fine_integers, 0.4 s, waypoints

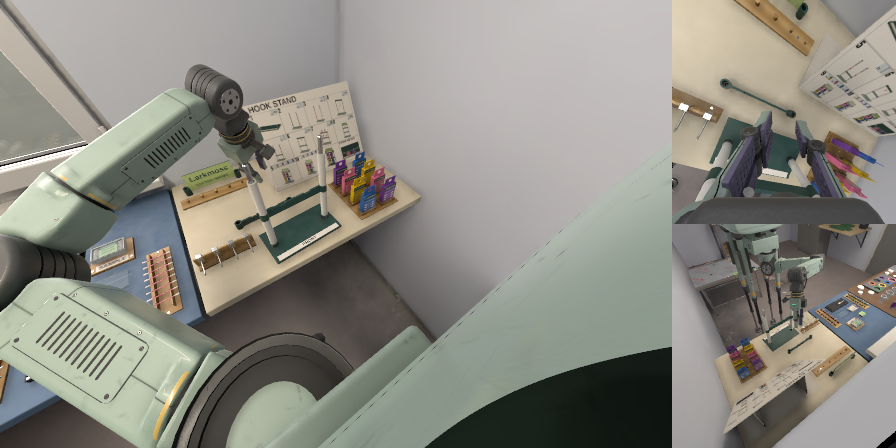R 766 -145 204, 31 -17 -93, 44 -84 31, 30. Base. Camera 219 -42 592, 53 -35 -77, -56 -83 0
76622,-14513,20394,27696,7260,3821,2985,0,0,0

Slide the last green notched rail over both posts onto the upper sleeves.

78534,-11801,14975,25962,13293,1613,2988,0,-1,0
